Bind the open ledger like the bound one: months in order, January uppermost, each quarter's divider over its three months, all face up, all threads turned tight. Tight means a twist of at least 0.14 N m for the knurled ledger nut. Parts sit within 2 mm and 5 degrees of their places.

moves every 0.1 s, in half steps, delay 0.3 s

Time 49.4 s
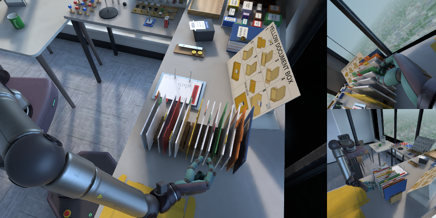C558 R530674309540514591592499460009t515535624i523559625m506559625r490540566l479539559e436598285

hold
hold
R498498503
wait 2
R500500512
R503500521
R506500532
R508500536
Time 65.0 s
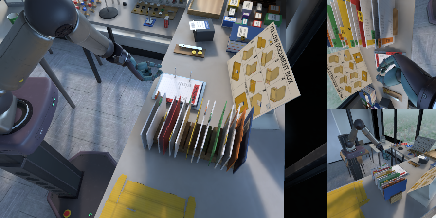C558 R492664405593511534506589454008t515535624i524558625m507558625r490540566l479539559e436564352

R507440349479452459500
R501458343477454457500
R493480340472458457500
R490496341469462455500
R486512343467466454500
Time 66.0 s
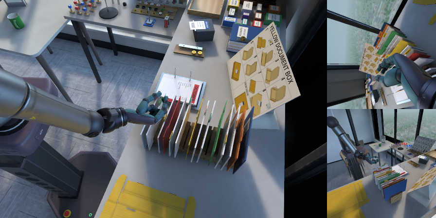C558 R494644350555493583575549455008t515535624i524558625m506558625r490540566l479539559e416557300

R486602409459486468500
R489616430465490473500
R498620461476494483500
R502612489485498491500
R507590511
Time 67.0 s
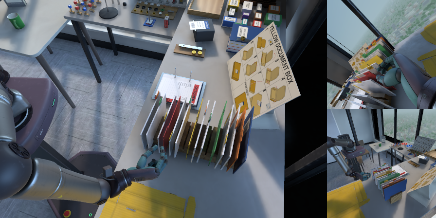C558 R492680322540514590591500459008t515535624i524558625m506558625r490540566l479539559e426591277

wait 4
R498498503
hold
hold
R503498511
R505498522
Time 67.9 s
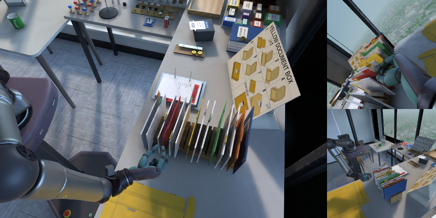C558 R492682323540514590591500459008t515535624i524558625m506558625r490540566l479539559e427594277

R509498531
R509498534
R509498534
R508498529
R505498519
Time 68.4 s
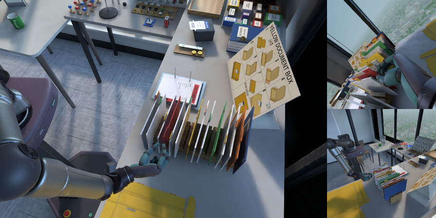C558 R493682325540514590591499459008t515535624i524558625m506558625r490540566l479539559e428594278

R500500512
hold
Rt499498501m501500501
hold
R498498503t499497501
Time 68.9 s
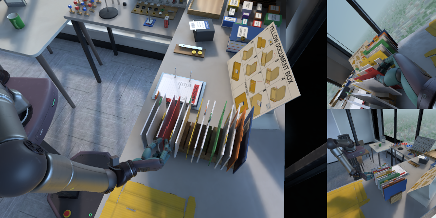C558 R495682330540514590591499459007t516537624i524558625m506558625r490540566l479539559e430594280

Rt499503501i500495500m500494500
hold
R498500503t500505500i500495500m499493499
Rt501508498i499497499m499495498
R498500503t503523490i497491496m499489494r500500498l500500498
Rt505536480i496484492m498482489r500500497
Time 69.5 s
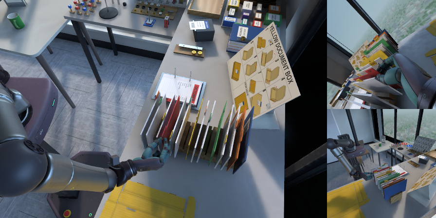C558 R495682331540514590591500459002t515539625i524556626m507556626r490540566l479539559e430594280

Rt506538477i496482491m498480487r500500497l500500497
Rr500500497
Rr500500497l501501498
Rt506536479r500500497l501501498
hold
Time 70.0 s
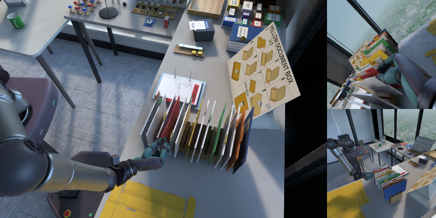C558 R495682331540514590591500459000t515542624i525553625m507554626r490540564l479539558e430594280

Rr500500497l500500498
hold
Rl501498500
hold
hold
Rl501499501
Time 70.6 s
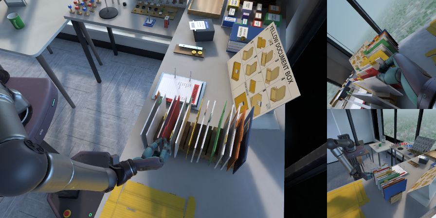C558 R495682331541514590591499459000t514542624i521554625m506554626r490540558l479540553e430594280

hold
hold
hold
hold
hold
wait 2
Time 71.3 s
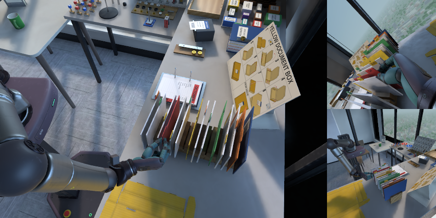C558 R495682331541514590591499459000t514542624i521554625m506554626r490540558l480538554e430594280

hold
R496494495
R494486487
R491466480
R491444480
R492418486
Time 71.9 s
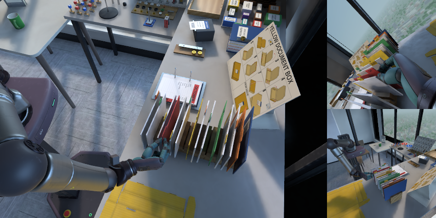C558 R495681331540514590591499459000t513542624i521554625m506554626r490540558l480538554e430594280

R494396491
R497378498
R497366501
R497362501502500501500
R497366501506500501500
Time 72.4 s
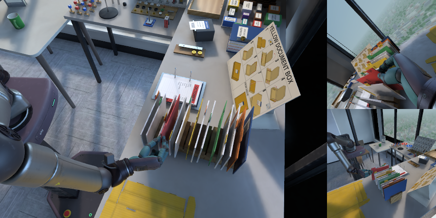C558 R494668328541514590591499459000t514542624i520554625m506553625r490540558l480538554e425582282

R499380502514502504500
R500396504524504508500
R499416506532506513500
R500430507540508515500
R500444514543510517500
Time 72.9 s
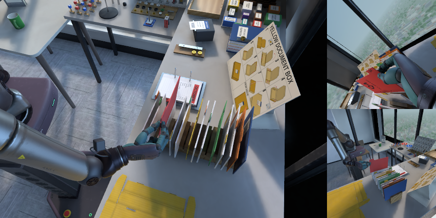C558 R494642328541511591591503459000t514542624i520554625m506553625r490540558l480538554e412560292

R502452520545510518500
R500456526545510518500
R500462531544510520500
R500468538544512520500
R500474545543512522500
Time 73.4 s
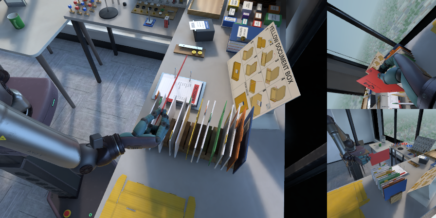C558 R495628330546491588587525457000t514542624i520554625m506553625r490540558l480538554e405552297

R501480552545512523500
R499486556544510525500
R498492560544512525500
R499496563541512525500
R497502569541512525500
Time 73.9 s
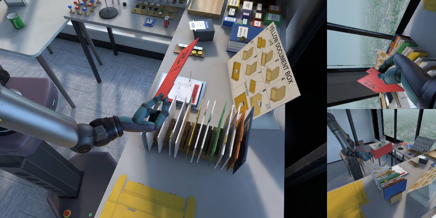C558 R496622338556473578578550462000t514542624i520554625m506553625r490540558l480538554e402548302

R497508569540512527500
R495514572539512529500
R495518572539514529500
R495522577538514530500
R494524578537514532500
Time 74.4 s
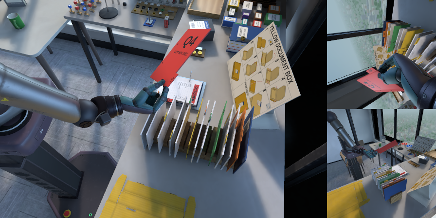C558 R497622350568463564564572473000t514542624i520554625m506553625r490540558l480538554e403546307

R494530581534516533500
R492534585534516533500
R492542589531518533500
R491546591530520535500
R489554597525524536500
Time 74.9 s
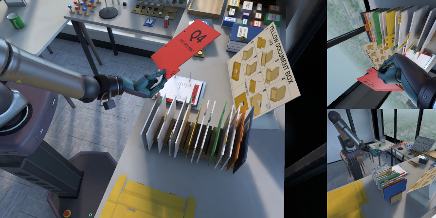C558 R497627365581465547545589489000t514542624i520554625m506553625r490540558l480538554e408546314

R487560600522526537500
R485570604516530536500
R482578604511532535500
R479588602504536531500
R476592600498540527500
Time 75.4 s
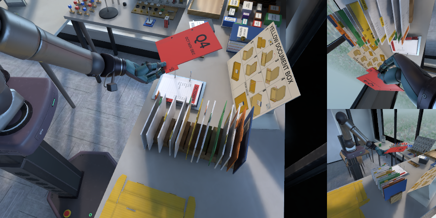C558 R497638384594479528522598501000t514542624i520554625m506553625r490540558l480538554e419549325

R473596594489542521500
R470600583485542517500
R466602571481540512500
R463602560480534506500
R464594543483526504500
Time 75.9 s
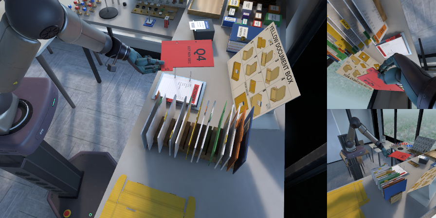C558 R494656404600497502503600499000t514542624i520554625m506553625r490540558l480538554e435561346

R468580532488518500500
R478552517
hold
hold
hold
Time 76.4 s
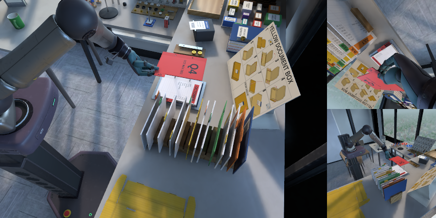C558 R488675414598500482497599487000t514542624i520554625m506553625r490540558l480538554e443581370

hold
hold
hold
hold
R498498496
hold
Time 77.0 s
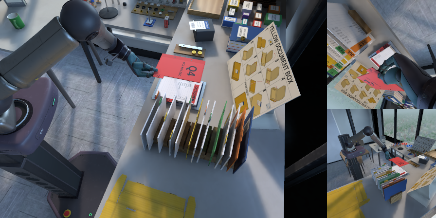C558 R487678414598500481497599487000t514542624i520554625m506553625r490540558l480538554e443585373

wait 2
R500514493493504507500
R502532489489506514500
R502542489488506516500
R501542491
R499528494
R498514496499500502500
hold
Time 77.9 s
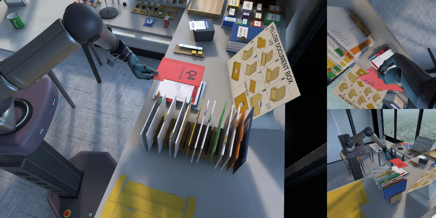C558 R487681413598504479492598483000t514542624i520554625m506553625r490540558l480538554e444588373

hold
hold
R498502499
R499504502
R499508502
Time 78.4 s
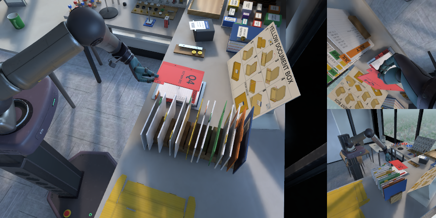C558 R487686413597507478489597481000t514542624i520554625m506553625r490540558l480538554e445590374

R498512499
R497514498
R497516498
R498518499
R498522499
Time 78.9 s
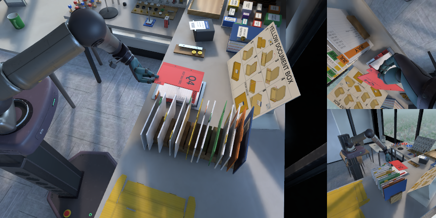C558 R487687413597507478489597481000t514542624i520554625m506553625r490540558l480538554e445592374

R498532499
R498540496
R498550496
R498556496500500500500
R497552498494500506500
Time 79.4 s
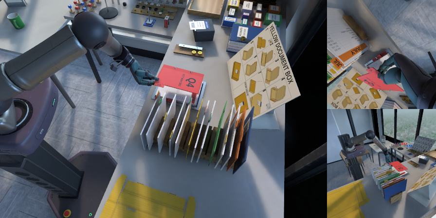C558 R488692413597507478489597481000t514542624i520554625m506553625r490540558l480538554e446595376

R497544501489502514500
R497534501481504523500
R497528501475506529500
R498522499471506531500
R498518499475506529500
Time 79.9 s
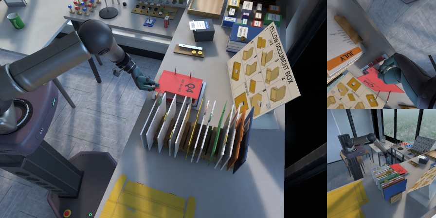C558 R488703413597510477484596477000t514542624i520554625m506553625r490540558l480538554e447603379

R497512498482504522500
hold
hold
R497498498
hold
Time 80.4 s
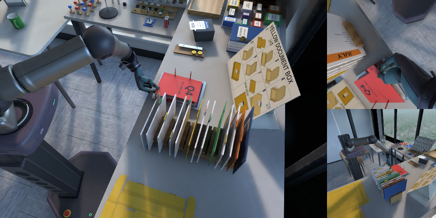C558 R487708413593524470466587463000t516543624i520556626m506552624r490540558l480538554e447609380

hold
R497496498t503528486i500484494m499487492l499500500
R494494499t501510496i500494498m500495497l499500500
R488492500t500499500i499501500m500501500l501500500
R479490503t500497500i499503500m500503500l501500500
R463490510t500496500i499505500m500505500
R453492515t499492499i501507499m500508500r500500502l500500503
R460496511t499493500i502504499r500501505
